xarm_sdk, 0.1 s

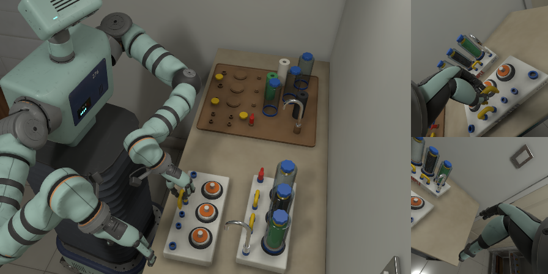R 470 -405 1127, 0 0 -100, 100 0 0, 81, tips 13 -10 103, 18 89 104, 3 90 105. L 456 -142 961, 0 1 -100, -98 -18 0, 7, tips 13 -30 105, 17 -50 105, 3 -49 105. Base. Camera 764 -700 1906, -26 62 -74, 93 38 0
right.set_servo_cartesian([470.5, -404.8, 1126.9, -179.8, 0.0, 90.0])
right.set_gripper_position(850)
right.move_thumb(12.6, -10.3, 103.3)
right.move_index(17.8, 89.0, 104.3)
right.move_middle(3.4, 89.6, 105.3)
left.set_servo_cartesian([455.7, -142.2, 961.0, -180.0, 0.5, -79.7])
left.set_gripper_position(77)
left.move_thumb(12.6, -29.6, 104.5)
left.move_index(17.3, -49.6, 104.9)
left.move_middle(3.4, -49.3, 105.5)
base.move(0.0, 0.0, 0.0)

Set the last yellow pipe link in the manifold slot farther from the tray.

right.set_servo_cartesian([470.6, -404.8, 1126.9, -179.9, -0.1, 90.0])
left.set_servo_cartesian([460.4, -165.3, 935.2, -179.7, -0.2, -80.0])
left.set_gripper_position(0)
left.move_thumb(12.3, -38.8, 101.5)
left.move_index(16.9, -43.9, 103.0)
left.move_middle(3.6, -44.9, 103.6)
base.move(-0.1, -0.1, 0.0)
